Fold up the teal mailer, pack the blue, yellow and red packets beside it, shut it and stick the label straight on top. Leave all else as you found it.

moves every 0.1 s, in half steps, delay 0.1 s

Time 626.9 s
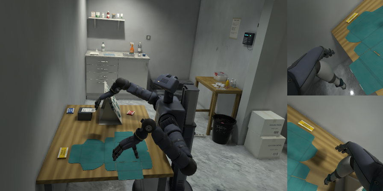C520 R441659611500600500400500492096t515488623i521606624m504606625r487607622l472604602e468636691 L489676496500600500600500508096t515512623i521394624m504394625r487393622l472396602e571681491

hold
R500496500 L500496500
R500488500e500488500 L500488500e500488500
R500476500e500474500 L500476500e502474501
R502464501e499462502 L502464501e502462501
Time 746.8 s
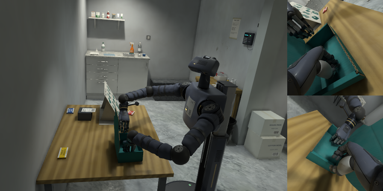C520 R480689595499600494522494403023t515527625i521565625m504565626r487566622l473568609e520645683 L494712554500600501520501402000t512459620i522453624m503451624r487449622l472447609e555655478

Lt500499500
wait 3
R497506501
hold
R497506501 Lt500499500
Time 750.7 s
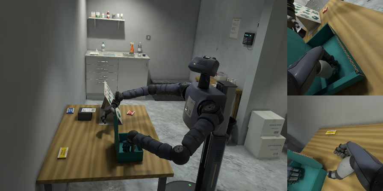C520 R450682611529557423404516476062t515508625i521585625m504586626r488586621l473588609e528644695 L494712554499600501520501402000t512459621i522454624m503452624r487449622l472447609e555656478

R468504488493532478500
R476504490495524484500
hold
hold
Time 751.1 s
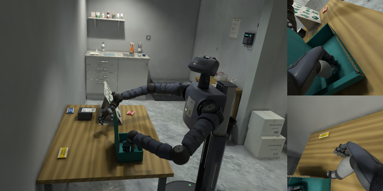C520 R444682608520550416405529495062t515508625i521585625m504586626r488586621l473588609e525641693 L494712554499600501520501402000t512459621i522454624m503452624r487449622l472447609e555656478

hold
Lt500499499
hold
hold
R497502496
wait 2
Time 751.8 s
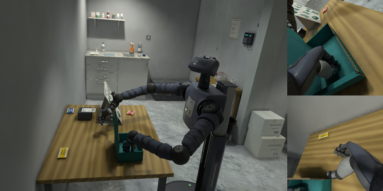C520 R444682608519550415405530496062t515508625i521585625m504586626r488586621l473588609e525641693 L494712554499600501520501402000t512459621i522454624m503452624r487449622l472447609e555656478

R498502499
hold
R503502490
R510504473
R514504465
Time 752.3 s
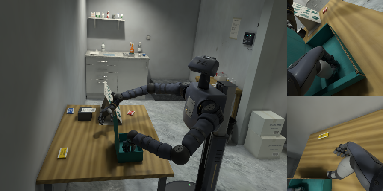C520 R444682608519550415405530496062t515508625i521585625m504586626r488586621l473588609e525641693 L494712554499600501520501402000t512459621i522454624m503452624r487449622l472447609e555656478

R516504461
R529502475
R553502494
R566502499t500500499e526476541
